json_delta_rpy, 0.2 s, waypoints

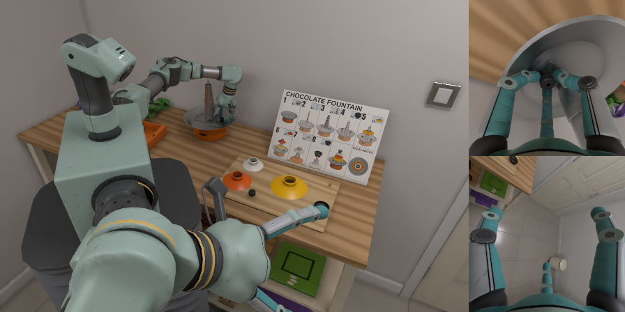R 258 -404 446, 80 19 -57, 46 -81 36, 142, tips 0 -82 147, 71 41 147, -71 41 147. L 462 598 93, -19 17 -97, -89 -44 10, 23, tips 0 20 147, 16 -12 147, -16 -9 147. Camera 103 -636 820, 26 76 -59, 95 -32 0

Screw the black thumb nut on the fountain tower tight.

{"right": {"position": {"x": -0.5, "y": -0.1, "z": 0.1}, "rotation": {"roll": 0.1, "pitch": 0.0, "yaw": -0.5}}, "left": {"position": {"x": 0.2, "y": 0.2, "z": 0.1}, "rotation": {"roll": -10.4, "pitch": 4.0, "yaw": -42.8}, "grip": 0.04, "thumb": {"thumb_x": 0.0, "thumb_y": -14.8, "thumb_z": -8.1}, "index": {"index_x": -16.0, "index_y": 14.0, "index_z": -11.1}, "middle": {"middle_x": 15.8, "middle_y": 8.2, "middle_z": -8.8}}}
